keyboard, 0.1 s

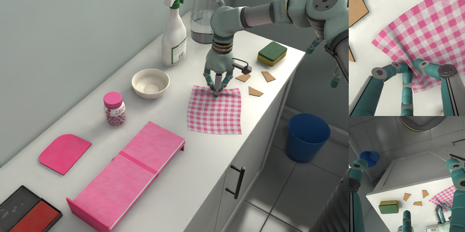R 442 618 764, 0 100 0, -98 0 -19, 142, tips 0 -82 147, 71 41 147, -71 41 147. L 138 779 837, -1 100 -5, -13 -6 -99, 8, tips 0 23 147, 6 -2 145, -7 -3 145. Camera 1593, 0 74 68, 100 0 0

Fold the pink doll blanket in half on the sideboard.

L> x7 thumb 0 -4 0
